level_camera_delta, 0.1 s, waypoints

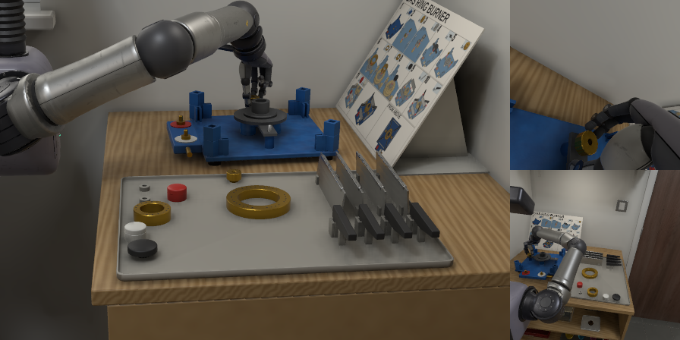R 5 480 1671, 0 100 -1, 40 1 92, 36, tips 11 14 105, 20 62 105, 5 62 105, -8 34 55. Base. Camera 549, 1 36 93, 100 -2 0

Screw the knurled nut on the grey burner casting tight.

R499501500500494500497t501503500i500500500m500500500r500500499 B500500500
